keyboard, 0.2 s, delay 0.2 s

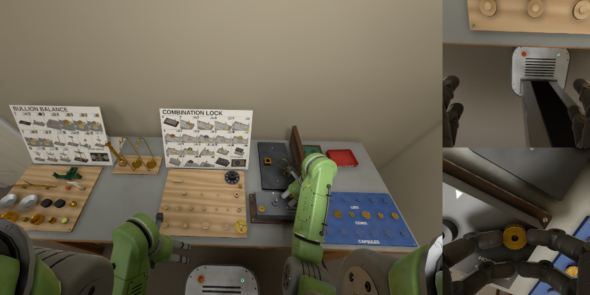R 298 730 288, 0 100 0, 89 0 45, 21, tips 18 -19 130, 18 17 131, -18 8 127, -18 -9 127. L -183 679 87, 0 100 0, 100 0 -2, 126, tips 18 74 147, 18 -74 147, -18 -74 147, -18 74 147. Base. Camera 800, 0 79 61, 100 0 0

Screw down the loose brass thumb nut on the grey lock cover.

R> d3 w2 q12 z6 thumb 0 -2 -1 index 0 2 0 middle 0 2 0 ring 0 -1 0
